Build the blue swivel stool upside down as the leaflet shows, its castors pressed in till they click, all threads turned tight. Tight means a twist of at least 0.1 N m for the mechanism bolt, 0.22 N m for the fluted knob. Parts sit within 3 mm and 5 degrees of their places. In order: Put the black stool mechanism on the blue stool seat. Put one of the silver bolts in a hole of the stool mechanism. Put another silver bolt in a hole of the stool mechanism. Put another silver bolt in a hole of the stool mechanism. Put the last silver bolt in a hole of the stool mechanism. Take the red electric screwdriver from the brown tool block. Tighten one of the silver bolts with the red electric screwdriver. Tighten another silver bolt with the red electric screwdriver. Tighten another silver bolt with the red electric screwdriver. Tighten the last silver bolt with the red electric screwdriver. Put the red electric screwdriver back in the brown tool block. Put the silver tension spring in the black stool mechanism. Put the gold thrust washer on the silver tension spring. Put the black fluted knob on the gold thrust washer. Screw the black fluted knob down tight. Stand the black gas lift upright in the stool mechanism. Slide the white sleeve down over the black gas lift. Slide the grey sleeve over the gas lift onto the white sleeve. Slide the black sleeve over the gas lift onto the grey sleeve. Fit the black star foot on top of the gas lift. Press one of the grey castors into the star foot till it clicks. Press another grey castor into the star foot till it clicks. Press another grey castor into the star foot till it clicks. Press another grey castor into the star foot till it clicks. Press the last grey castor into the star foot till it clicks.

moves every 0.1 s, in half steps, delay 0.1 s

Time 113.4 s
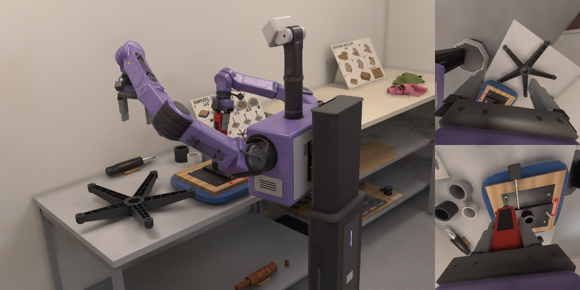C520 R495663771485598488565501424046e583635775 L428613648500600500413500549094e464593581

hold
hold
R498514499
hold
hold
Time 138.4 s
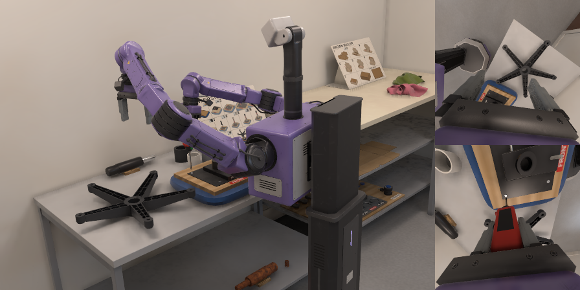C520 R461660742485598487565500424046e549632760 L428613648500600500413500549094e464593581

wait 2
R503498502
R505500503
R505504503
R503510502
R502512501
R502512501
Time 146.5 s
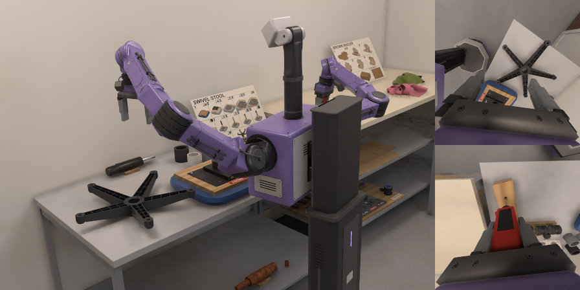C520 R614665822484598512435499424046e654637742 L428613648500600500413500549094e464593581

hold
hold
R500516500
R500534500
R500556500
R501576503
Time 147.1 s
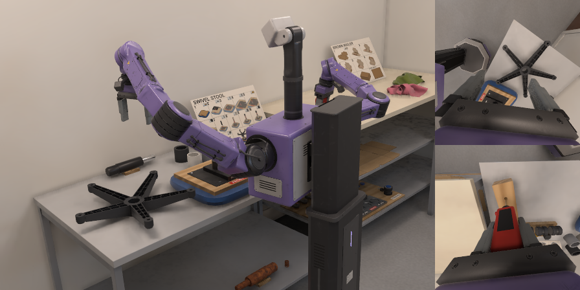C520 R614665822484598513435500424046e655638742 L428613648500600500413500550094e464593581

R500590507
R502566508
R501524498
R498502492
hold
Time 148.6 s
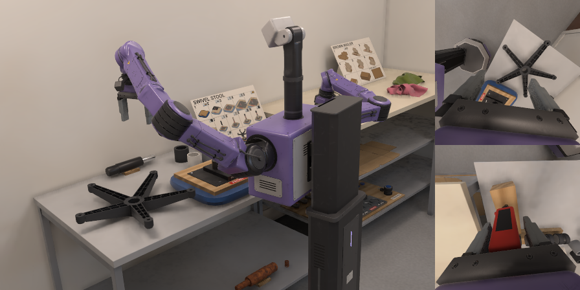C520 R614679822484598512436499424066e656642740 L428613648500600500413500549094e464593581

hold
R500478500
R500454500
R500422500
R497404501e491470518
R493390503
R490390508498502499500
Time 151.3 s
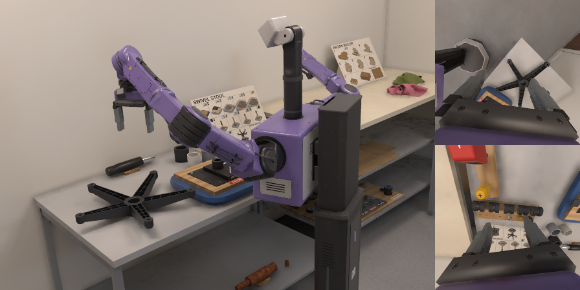C520 R579651830484598509447499415066e629633762 L430613624500600500406500534094e477592563

hold
hold
R490516508500500500478
R475534515499502499500
R457560529497508497500
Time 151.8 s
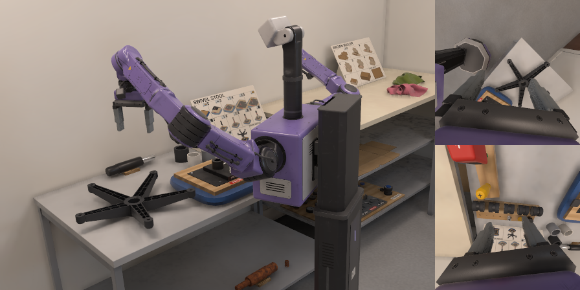C520 R579651830484598509447499415060e629633762 L430613624500600500406500534094e477592563

R444582538494512495500
R436596544494516492500
R434602546492520490500
R433604547492522490500
R434606546492522490500
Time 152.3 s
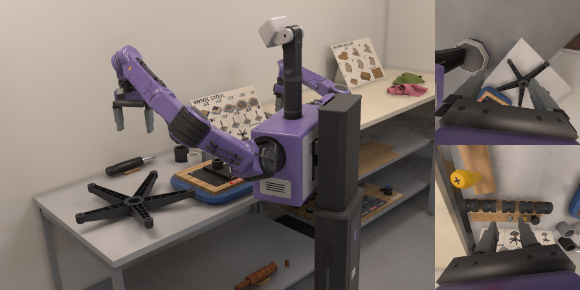C520 R567668838489599506440498420044e620635769 L430613624500600500406500534094e477592563

R434608546495520490500
R436608544495520490500
R437608543495520490500
R441606541495518490500
R453592533498514493500
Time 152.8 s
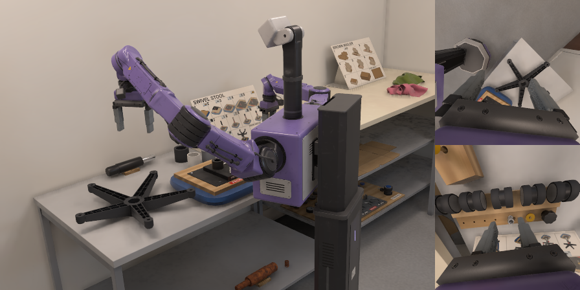C520 R553691847497600501428498430044e601637777 L430613624500600500406500534094e477592563

R469572523
R484544512501504499500
hold
hold
hold
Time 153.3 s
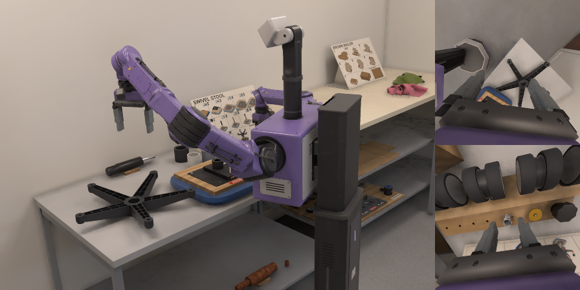C520 R547705852500600500424500435044e586641779 L430613624500600500406500534094e477592563

hold
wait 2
R499506501
R497512506
R496520504
R499526504
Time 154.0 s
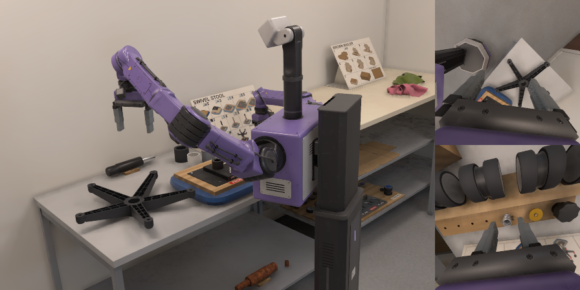C520 R546706853500600500424500435044e585642779 L430613624500600500406500534094e477592563

R499528501
R500528500
R500520500
hold
R500504500
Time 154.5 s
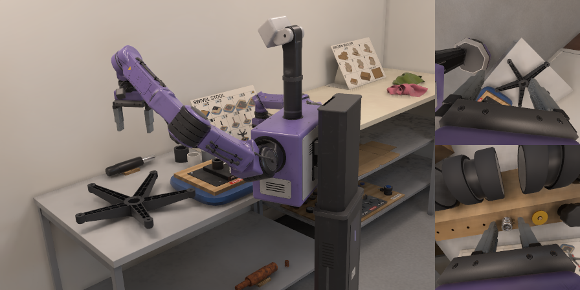C520 R546712853500600500424500435044e583644778 L430613624500600500406500534094e477592563

hold
R500500500500500500474
hold
hold
hold
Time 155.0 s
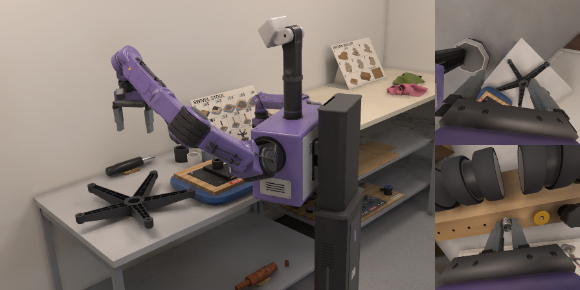C520 R546712853500600500424500435021e583644778 L430613624500600500406500534094e477592563

hold
R500502500500500500496
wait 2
R500482500
R500458497
R497424492500498500500e530476500
R493402478500494500500e544472499
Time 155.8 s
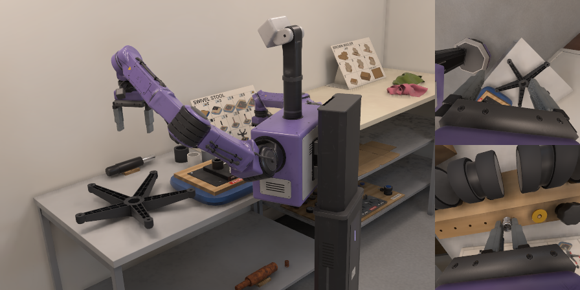C520 R546708853500600500424500435021e583643778 L430613624500600500406500534094e477592563

R484394453499484501500
R477398427499474499500
R467412405499462499500
R462426390499454499500
R459442379497450500500
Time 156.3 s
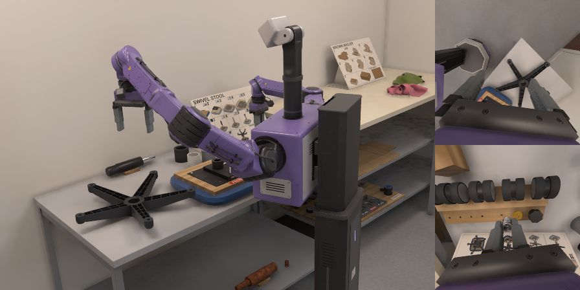C520 R542687840500600501436501423021e596637778 L430613624500600500406500534094e477592563

R457454375497448500500
R457462372497448500500
R456468370497448500500
R456474368497448500500
R454478366497448500500
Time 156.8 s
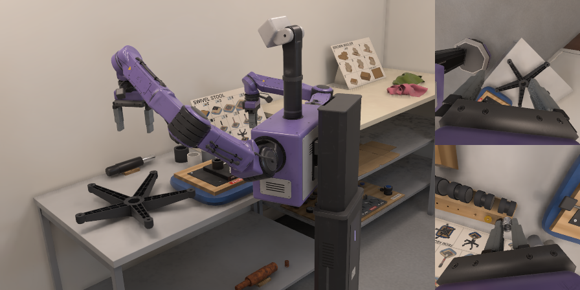C520 R533678814500600501468501405021e606635775 L430613624500600500406500534094e477592563

R454484366497448500500
R454486366497448500500
R454490366497446500500
R453492365499446499500
R453496365500446500500
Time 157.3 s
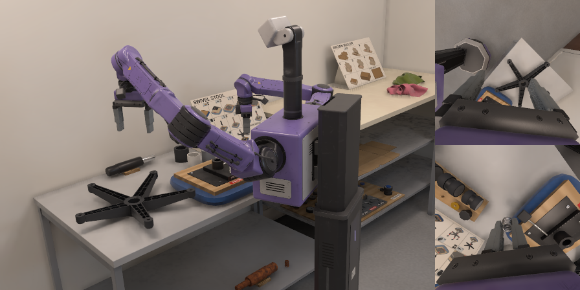C520 R524675789500600500502500400021e606634775 L430613624500600500406500534094e477592563

R453498365499448501500e453500514
R454502366497448500500
R454504366497448500500
R454508366497448500500
R454510366499452501500
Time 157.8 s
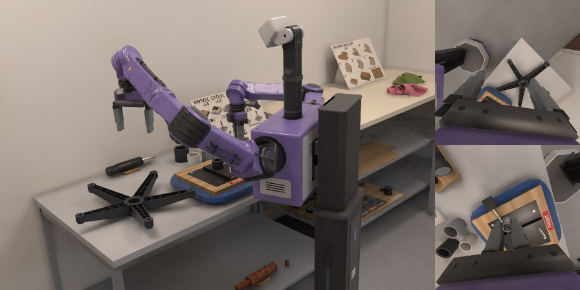C520 R513674758500600500543500410021e595634778 L430613624500600500406500534094e477592563

R454516366499458501500
R456520373497468500500
R464526394497478500500e411514494
R474528422
R484522455
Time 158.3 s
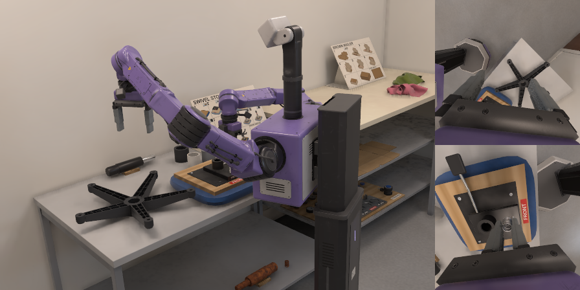C520 R504678732500600500564500423021e576634778 L430613624500600500406500534094e477592563

R493512480
R500504494500500500500
hold
R500500500
hold
hold
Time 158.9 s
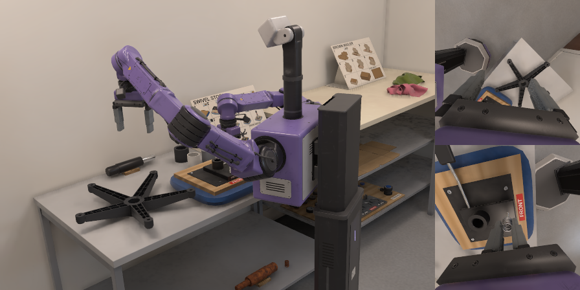C520 R503680728500600500565500424021e571635778 L430613624500600500406500534094e477592563

R500500500
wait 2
R499502499
R499504499
R499510499
R500518500
R501528499
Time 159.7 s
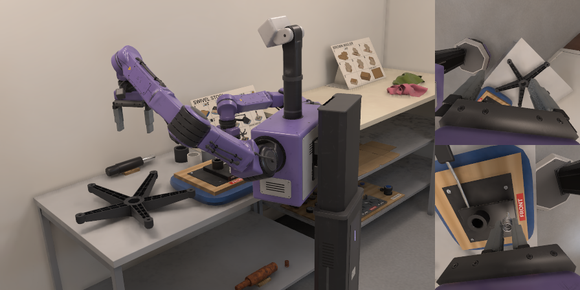C520 R503681728500600500565500424021e570636778 L430613624500600500406500534094e477592563

R500536500
R500544500
R500550500
R500550500
R501542499
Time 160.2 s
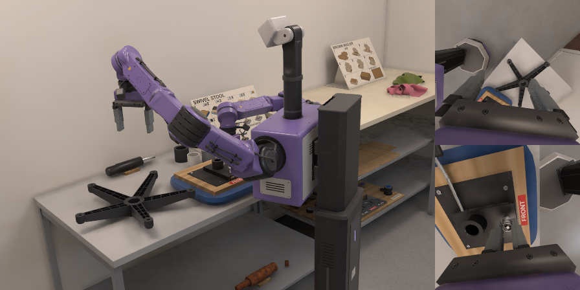C520 R503690728500600500565500424021e571639778 L430613624500600500406500534094e477592563

hold
R500512500
R500502500
hold
hold
R500502500500500500519
